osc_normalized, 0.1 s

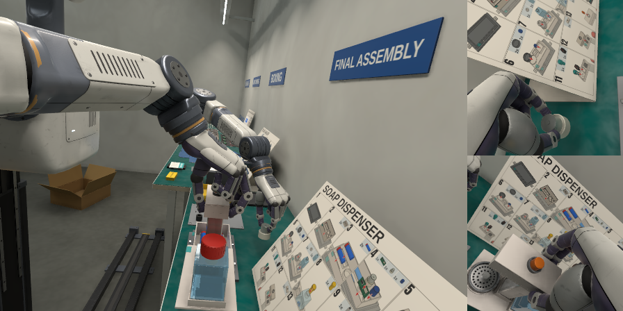R 463 -231 248, 0 0 -100, 100 1 0, 36, tips 15 21 124, 23 72 125, 6 72 125, -10 43 56, -22 42 51. L 615 1 103, 1 0 -100, -55 83 -1, 10, tips 16 -29 124, 16 -62 125, 7 -45 62, -10 -43 56, -22 -42 51. Base. Camera 441 -680 447, 9 97 -22, 99 -6 12

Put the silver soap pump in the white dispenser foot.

[0.000, 0.000, 0.000, 0.000, 0.000, 0.000, 0.56, 0.000, 0.000, 0.000, 0.000, 0.000, 0.000, 0.000, 0.000, 0.000, 0.000, 0.000, 0.000, 0.000, 0.000, 0.000, -0.138, -0.015, 0.007, -0.002, -0.006, -0.036, 1.00, 0.000, 0.000, 0.000, 0.000, 0.000, 0.000, 0.000, 0.000, 0.000, 0.000, 0.000, 0.000, 0.000, 0.000, 0.000, 0.000, 0.000, 0.000]
